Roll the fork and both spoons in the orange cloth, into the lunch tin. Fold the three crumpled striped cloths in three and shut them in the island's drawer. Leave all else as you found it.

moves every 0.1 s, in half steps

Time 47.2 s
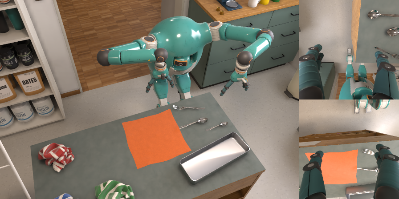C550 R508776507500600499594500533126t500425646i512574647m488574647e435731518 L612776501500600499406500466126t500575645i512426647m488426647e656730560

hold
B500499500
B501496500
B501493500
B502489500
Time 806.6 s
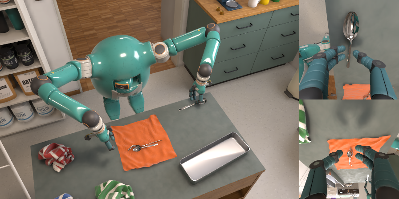C550 R448780417524597508467500594030t500476646i512523647m488523646e372718454 L561801504489599496540501408017t500518646i512483647m488483646e585732578

L493514497509502474500
L493516495510502469500
L493514495511504471500
L495512497510504476500
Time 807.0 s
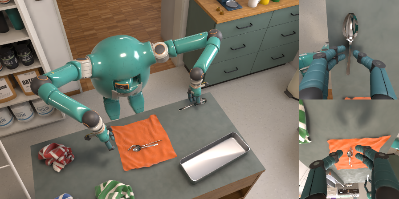C550 R448780417524597508467500594030t500476646i512523647m488523646e372718454 L560804504510599504538500408017t500518646i512483647m488483646e588737568

L498510498507502482500
L498510500502500489500
L500510500
L500508500
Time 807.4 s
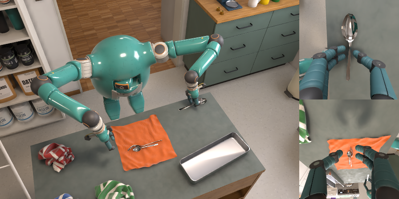C550 R448780417524597508467500594030t500476646i512523647m488523646e372718454 L560806503519598506538499407017t500518646i512483647m488483646e589739562

L500506500
L500504500
hold
hold
Lt500495500i500504500m500504500
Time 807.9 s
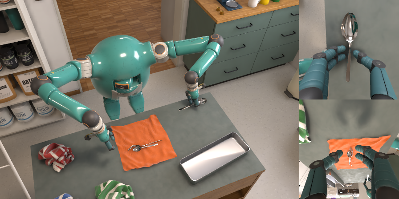C550 R448780417524597508467500594030t500476646i512523647m488523646e372718454 L560807503518598506538499407017t500518646i512483647m488483646e589740562

Li500505500
Lt500495500i500505500m500505500
Lt500495500i500505500m500505500
Lt500495500i500505500m500505500
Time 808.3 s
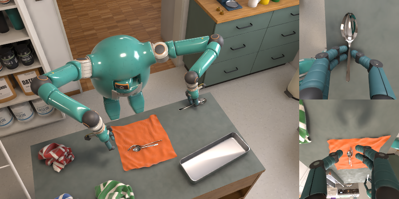C550 R448780417524597508467500594030t500476646i512523647m488523646e372718454 L560807503518598506538499407007t500512646i512488647m488488646e589740562

Lt500495500i500505500m500505500
Lt500500499i500503500m500499500
Lt500493497i500505498m500505498
Lt500487494i500509496m500509496
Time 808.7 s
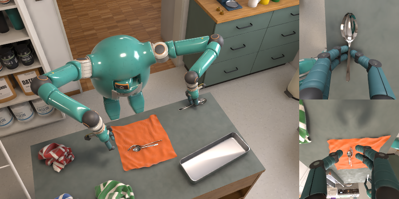C550 R448780417524597508467500594030t500476646i512523647m488523646e372718454 L560807503518598506538499407004t500511646i512490647m488489647e589740562

Lt500483492i500512494m500513495
Lm500513494
Lt500484492i500512494m500514494
hold
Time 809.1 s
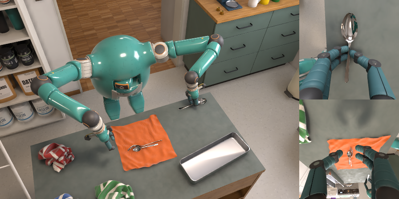C550 R448780417524597508467500594030t500476646i512523647m488523646e372718454 L560807503518598506538499407001t500509645i512491646m488490647e589740562

hold
hold
hold
L500496500
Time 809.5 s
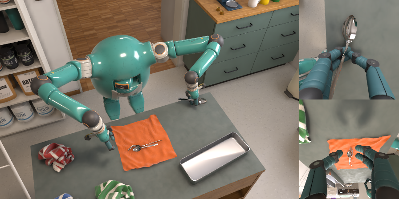C550 R448780417524597508467500594030t500476646i512523647m488523646e372718454 L560807503518598506538499407000t500502642i512496644m488496644e589740562

L500490500i500508497m500507497
L502488498t500493497i500506498m500505498
L501488496t500498499i500502499m500502499
L501488496t500499500i500502500m500501500
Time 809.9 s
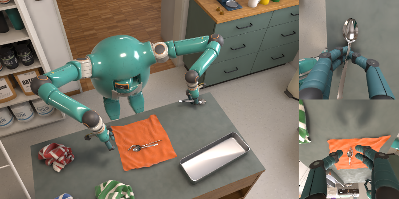C550 R448780417524597508467500594030t500476646i512523647m488523646e372718454 L560805503518598506538499407000t500502643i512496645m488496645e589739562

L501488496
L498488492
L495490487t500497499
L495490483m500503499
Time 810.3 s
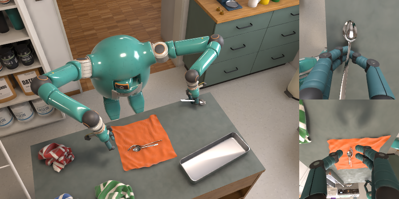C550 R448780417524597508467500594030t500476646i512523647m488523646e372718454 L560802501518598506538499407000t500503643i512495646m488495645e589740561

L494490481
L491490475i500503499
L491490475
L493494483
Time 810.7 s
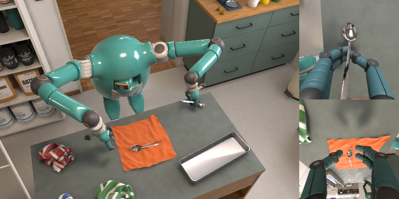C550 R448780417524597508467500594030t500476646i512523647m488523646e372718454 L558800496518598506538499407000t500503644i512495646m488495645e589741555

L497498494
Le498490500
hold
hold
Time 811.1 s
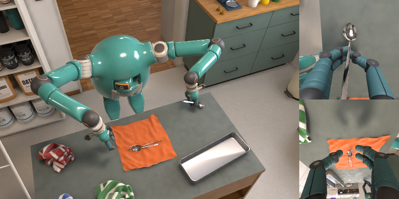C550 R448780417524597508467500594030t500476646i512523647m488523646e372718454 L558800495518598506538499407000t500503644i512495646m488495645e589740554

L483498477
L467494454500502500500
L461494444
L461496446
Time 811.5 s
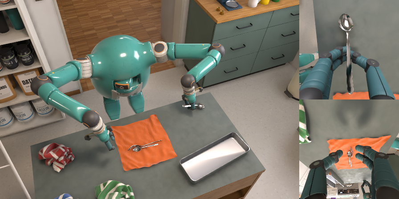C550 R448780417524597508467500594030t500476646i512523647m488523646e372718454 L552799487518598506537499407000t500503644i512495646m488495645e587743543

L460496449500502502500
L458496449
L458496449
L458496449
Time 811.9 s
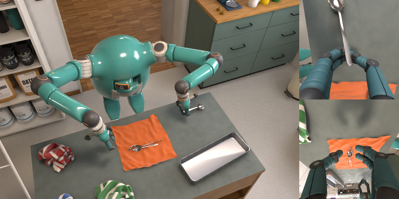C550 R448780417524597508467500594030t500476646i512523647m488523646e372718454 L543798476517598507536500407000t500503644i512495646m488495645e583747528

L458498449e471496443
L456498451498502500500e467482447
L456498451498502502500t500496498i500504498m500503499e466486450
L454498452t500494497i500505497m500505498e463500448
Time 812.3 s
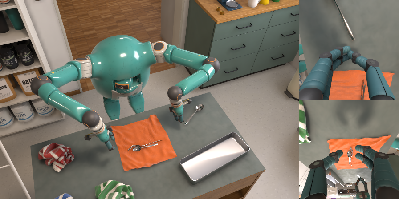C550 R448780417524597508467500594030t500476646i512523647m488523646e372718454 L533798465517598506535500406000t500503644i512496646m488495645e576745515

L464500462t500492496i500507497m500506497
L482500483t500491496i500507497m500507497
Lt500490495i500508496m500508496
Lt500489494i500509496m500509496
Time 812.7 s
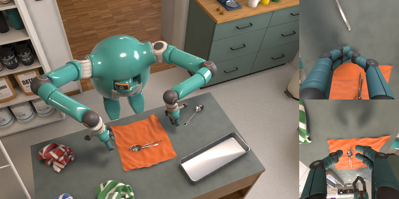C550 R448780417524597508467500594030t500476646i512523647m488523646e372718454 L529798460516598506535500406000t500502643i512496645m488496645e572745510

L500500500t500493496i500507497m500506497
L500500500t500499500i500502500m500501500
L509500506498492502500t500503501i500499501m500498501
L525502513497480505500
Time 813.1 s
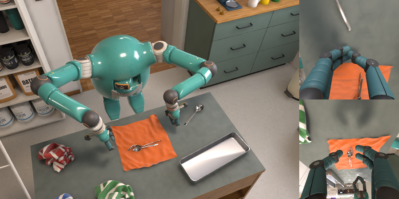C550 R448780417524597508467500594030t500476646i512523647m488523646e372718454 L529798461515599506537500407000t500503644i512495646m488495646e573746511

L534504518495474507500t500501500
L534504518496472509500m500501500
L532504518495472507500
L532504518493474507500
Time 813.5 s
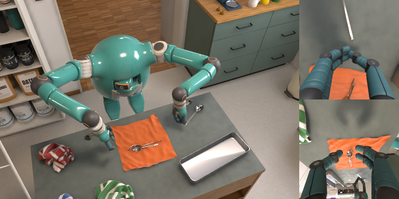C550 R448780417525597508467500594030t500476646i512523647m488523646e372718454 L536798465509599505556499417000t500504644i512495646m488495646e579746520

L532502520493474507500t500499500i500501499
L532502518495472507500
L534504518496472509500
L534504518496474509500i500501500
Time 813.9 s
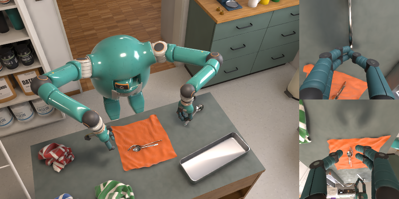C550 R448780417525597508467500594030t500476646i512523647m488523646e372718454 L544799469502600501572499430000t500504644i512495646m488495646e584746530

L523502514497482505500
hold
L502500500
L500500498500500500500
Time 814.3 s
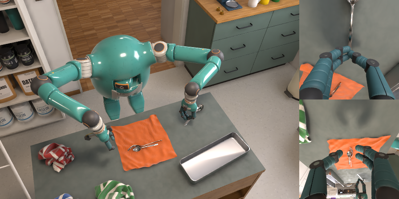C550 R448780417525597508467500594030t500476646i512523647m488523646e372718454 L547799470500600500577500436000t500504644i512495646m488495646e585745534

L500500500
Lt500505503i500495502m500495502
Lt500520507i500480506m500480506
Lt500548508i500452506m500456507
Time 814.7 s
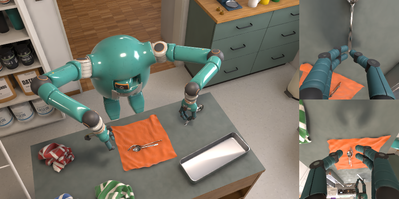C550 R448780417524597508467500594030t500476646i512523647m488523646e372718454 L547799471500600500577500436014t500515649i512485650m488484650e585745534

Lt500556502i500444501m500449502
Lt500548496m500451495
Lt500528493i500475495
Lt500514495i500484495m500482495
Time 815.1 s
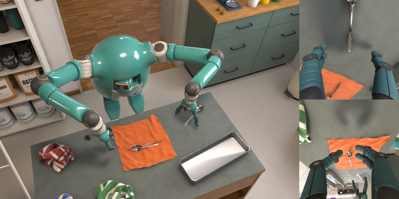C550 R448780417524597508467500594030t500476646i512523647m488523646e372718454 L547799471500600500577500436120t500570648i512434650m488431648e585745534

Lt500508496
Lt500504499
Lt500503499
Lt500499500i500501499m500501499
L500502500t500488500i500510500m500510500
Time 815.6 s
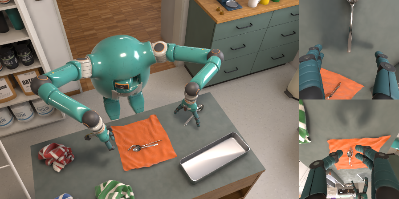C550 R448780417524597508467500594030t500476646i512523647m488523646e372718454 L547799470500600500577500436126t500575646i512427647m488427647e585745534

L500506500t500488500i500511500m500511500
L500508500t500489500i500511500m500511500
L500508500t500493499i500511499m500510499
L500506502t500494499i500511499m500510499
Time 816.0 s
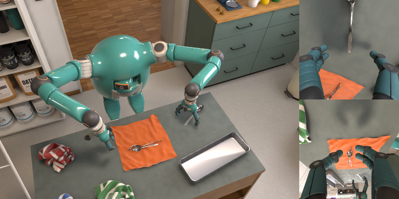C550 R448780417524597508467500594030t500476646i512523647m488523646e372718454 L547801470500600500577500436103t500561646i512441647m488441647e585746534

L502506502t500495500i500511500m500511500
L502506500t500494500i500512498m500512500
L500508500t500493500i500513494m500512495
L500508500t500492500i500513490m500512492
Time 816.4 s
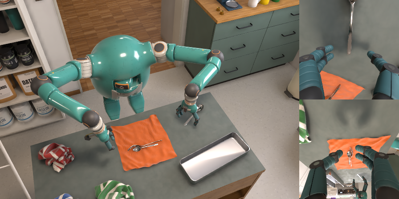C550 R448780417524597508467500594030t500476646i512523647m488523646e372718454 L547802471500600500577500436081t500554646i512456644m488455646e586746535

L500508500t500491500i500513486m500513485
L500506500t500491497i500511490m500512488
L500506502t500491493i500510494m500510492
L500508502t500491489i500509498m500510497
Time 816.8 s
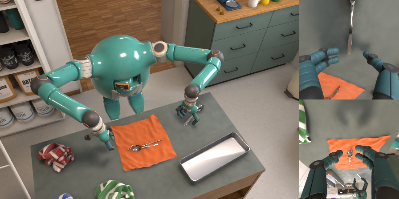C550 R448780417524597508467500594030t500476646i512523647m488523646e372718454 L547804471500600500577500436054t500542643i512471631m488471631e586747535

L500508500t500488486i500506499m500506499
L500506500t500489490i500505500m500505500
L502506500t500491495i500504500m500505500
L502506502t500494499
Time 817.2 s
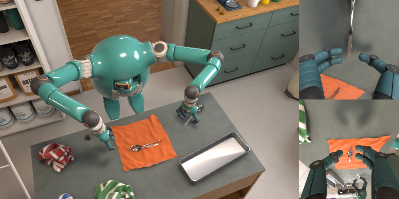C550 R448780417524597508467500594030t500476646i512523647m488523646e372718454 L547805471500600500577500436034t500529629i512478631m488478631e586747535

L500508502t500495500
Lt500496500m500500499
Lt500495499i500502499m500501499
Lt500496500i500501500m500501500
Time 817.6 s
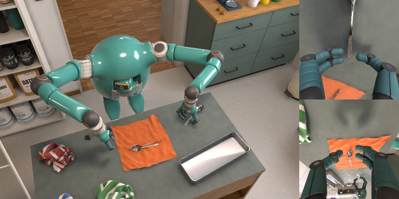C550 R448780417524597508467500594030t500476646i512523647m488523646e372718454 L547806471500600500577500436026t500524629i512480631m488480630e586748535

Lt500498499i500503499m500503500
Lt500499500i500499500m500500501
Li500499500
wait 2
L500508502
L501516504
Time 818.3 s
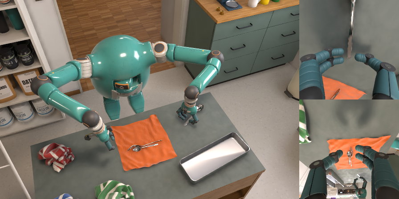C550 R448780417524597508467500594030t500476646i512523647m488523646e372718454 L547807471500600500577500436023t500521629i512480630m488481631e586748535

L501516506
L501514504
L500512502
L500510500
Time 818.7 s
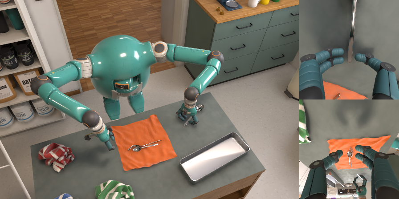C550 R448780417524597508467500594030t500476646i512523647m488523646e372718454 L547810472500600500577500436023t500521629i512480630m488481631e586749536

L500508500
L500508500
hold
hold
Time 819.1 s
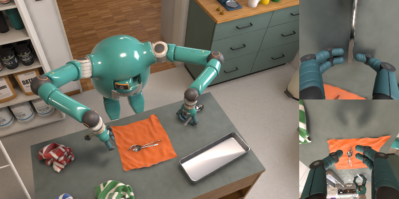C550 R448780417524597508467500594030t500476646i512523647m488523646e372718454 L547812472500600500577500436023t500521629i512480630m488481631e586750536

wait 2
L502502500
hold
L500502500
L500502500
L500504500
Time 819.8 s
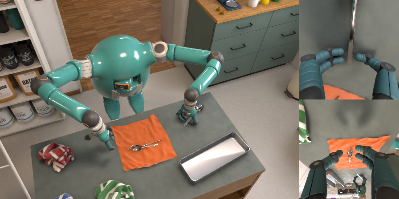C550 R448780417524597508467500594030t500476646i512523647m488523646e372718454 L547812472500600500577500436023t500521629i512480630m488481631e586750536

L500504500
hold
L500502500
L500504500
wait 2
Lt500495500i500505500m500505500
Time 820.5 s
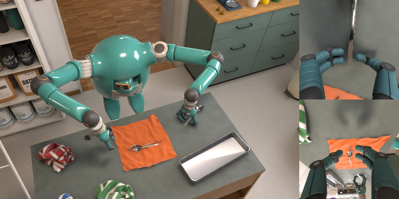C550 R448780417524597508467500594030t500476646i512523647m488523646e372718454 L547813472500600500577500436023t500521629i512480630m488481630e586750536

hold
L500502500
Lt500497500i500505500m500505500
Lm500505500
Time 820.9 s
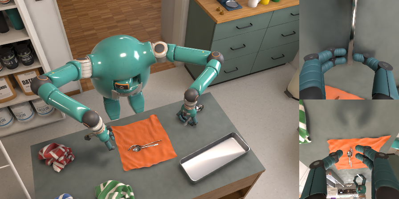C550 R448780417524597508467500594030t500476646i512523647m488523646e372718454 L547813472500600500577500436013t500516629i512486630m488486630e586750536

Lt500497500i500505500
Lt500497500i500505500m500505500
Lt500496500m500505500
Lt500496500i500505500
L500504500t500500499i500501500m500501500
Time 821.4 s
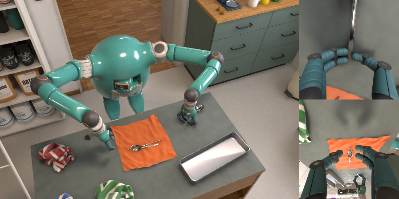C550 R448780417524597508467500594030t500476646i512523647m488523646e372718454 L547812472500600500577500436006t500514630i512490631m488490631e586750536

L500504500t500498499i500501499m500502499
Lt500498498i500502498m500502498
L500502500t500496499m500503499
hold
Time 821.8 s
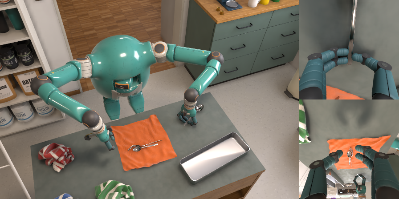C550 R448780417524597508467500594030t500476646i512523647m488523646e372718454 L547813472500600500577500436006t500514629i512491630m488490630e586750536

hold
hold
Lt500497498
Lm500503498
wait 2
L500498500i500502500
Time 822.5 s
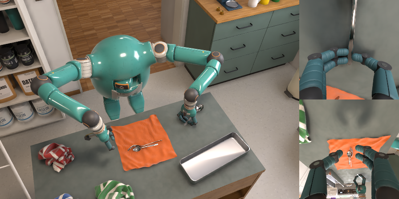C550 R448780417524597508467500594030t500476646i512523647m488523646e372718454 L547813472500600500577500436006t500514629i512491630m488490630e586750536

L500494500
L500490500
L500488500
L500488500
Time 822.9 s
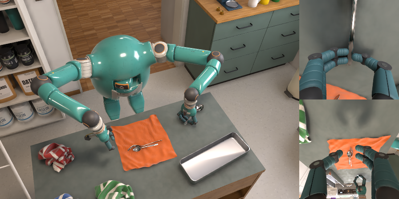C550 R448780417524597508467500594030t500476646i512523647m488523646e372718454 L547811472500600500577500436006t500514629i512491630m488491630e586750536

L500490498
L500490498
L500490500
L500490500
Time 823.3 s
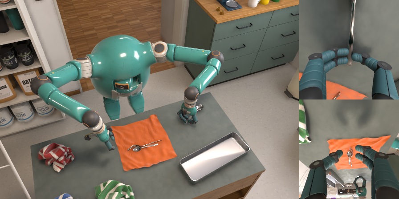C550 R448780417524597508467500594030t500476646i512523647m488523646e372718454 L547809472500600500577500436005t500514629i512492631m488491630e586749536

L500492500
L500494500
hold
hold
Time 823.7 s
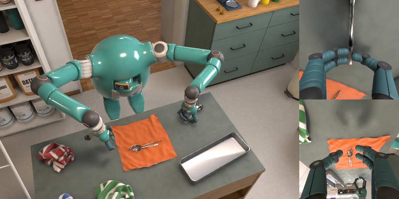C550 R448780417524597508467500594030t500476646i512523647m488523646e372718454 L547807472500600500577500436005t500514629i512491631m488491630e586748536

hold
L492500489502502500500
L484498479502506500500
L479498474502510498500
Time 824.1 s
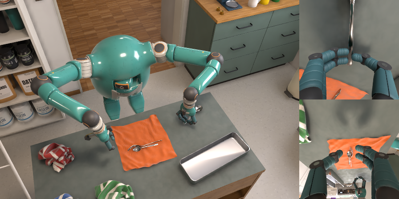C550 R448780417524597508467500594030t500476646i512523647m488523646e372718454 L545807469500600501575500434005t500514629i512491631m488491630e585749533

L479498476504510497500
L479498476504510497500
L479498476502510498500
L479498476502510498500
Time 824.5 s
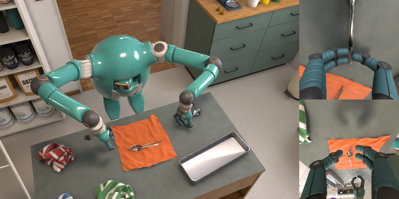C550 R448780417524597508467500594030t500476646i512523647m488523646e372718454 L540807464502600503570501428005t500514629i512491631m488491630e582750525

L479498478502508498500
L479498478502508498500
L477498478502510498500
L477498476502510498500t500496498i500502498m500503500
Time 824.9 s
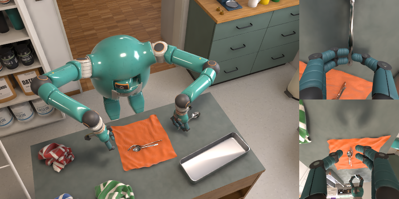C550 R448780417524597508467500594030t500476646i512523647m488523646e372718454 L536806459504600504565501424005t500514629i512491631m488491630e578751518

L477498478501508496500
L477496478501508496500
L477496478502508498500
L477498478502508498500
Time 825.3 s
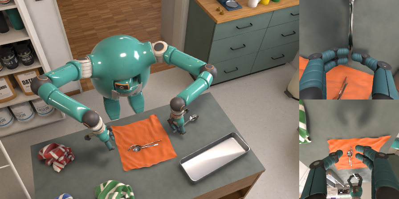C550 R448780417524597508467500594030t500476646i512523647m488523646e372718454 L531806454506600505560500420005t500513629i512491631m488491631e573752511

L477498478502508498500
L475498478502508498500
L475498478502508498500
L475498478502508498500
